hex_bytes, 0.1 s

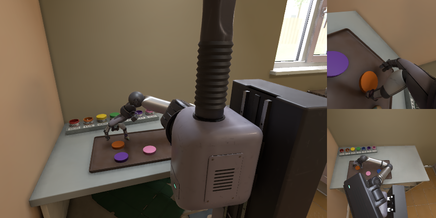R -213 410 733, 0 100 0, -100 0 -5, 66, tips 13 0 104, 20 79 105, 5 78 105, -8 33 55. Base. Camera 461, 0 35 94, 100 0 0

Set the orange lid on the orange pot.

7F57F78668117EE81C2EA800800800800800800800800800800800800800800800
